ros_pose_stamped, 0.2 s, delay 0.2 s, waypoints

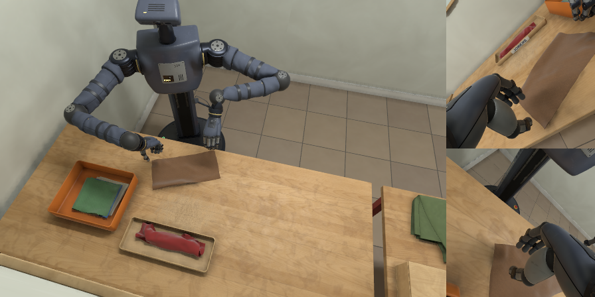R 469 -146 107, 20 0 -98, -88 43 -18, 36, tips 15 22 124, 21 72 126, 4 72 125, -12 73 122, -28 74 109. L 440 134 108, 10 0 -99, -91 40 -9, 36, tips 15 -21 124, 21 -72 125, 4 -72 125, -13 -73 121, -28 -75 109. Base. Camera 1180 106 1219, -53 6 -85, 14 99 -1
right_pose: {position: {x: 0.4694, y: -0.1457, z: 0.1073}, orientation: {x: -0.530, y: 0.842, z: -0.054, w: 0.083}}
right_gripper: {position: 0.0358}
right_thumb: {thumb_x: 0.0150, thumb_y: 0.0216, thumb_z: 0.1245}
right_index: {index_x: 0.0209, index_y: 0.0724, index_z: 0.1257}
right_middle: {middle_x: 0.0039, middle_y: 0.0723, middle_z: 0.1253}
right_ring: {ring_x: -0.0123, ring_y: 0.0726, ring_z: 0.1216}
right_little: {little_x: -0.0279, little_y: 0.0745, little_z: 0.1089}
left_pose: {position: {x: 0.4405, y: 0.1343, z: 0.1080}, orientation: {x: -0.549, y: 0.834, z: -0.029, w: 0.042}}
left_gripper: {position: 0.0358}
left_thumb: {thumb_x: 0.0153, thumb_y: -0.0215, thumb_z: 0.1240}
left_index: {index_x: 0.0212, index_y: -0.0724, index_z: 0.1254}
left_middle: {middle_x: 0.0037, middle_y: -0.0720, middle_z: 0.1249}
left_ring: {ring_x: -0.0127, ring_y: -0.0726, ring_z: 0.1215}
left_little: {little_x: -0.0279, little_y: -0.0750, little_z: 0.1093}
base: {forward: 0.0000, left: 0.0000, turn_left: 0.000}

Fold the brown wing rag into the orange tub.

right_pose: {position: {x: 0.4811, y: -0.1353, z: 0.1056}, orientation: {x: -0.491, y: 0.867, z: -0.049, w: 0.071}}
right_gripper: {position: 0.0699}
right_thumb: {thumb_x: 0.0150, thumb_y: 0.0045, thumb_z: 0.1245}
right_index: {index_x: 0.0209, index_y: 0.0895, index_z: 0.1257}
right_middle: {middle_x: 0.0039, middle_y: 0.0895, middle_z: 0.1253}
right_ring: {ring_x: -0.0123, ring_y: 0.0903, ring_z: 0.1217}
right_little: {little_x: -0.0279, little_y: 0.0914, little_z: 0.1080}
left_pose: {position: {x: 0.4429, y: 0.1237, z: 0.1058}, orientation: {x: -0.510, y: 0.859, z: -0.027, w: 0.038}}
left_gripper: {position: 0.0702}
left_thumb: {thumb_x: 0.0152, thumb_y: -0.0043, thumb_z: 0.1240}
left_index: {index_x: 0.0212, index_y: -0.0898, index_z: 0.1254}
left_middle: {middle_x: 0.0037, middle_y: -0.0894, middle_z: 0.1249}
left_ring: {ring_x: -0.0127, ring_y: -0.0895, ring_z: 0.1215}
left_little: {little_x: -0.0269, little_y: -0.0894, little_z: 0.1093}
base: {forward: -0.0002, left: 0.0000, turn_left: -0.001}
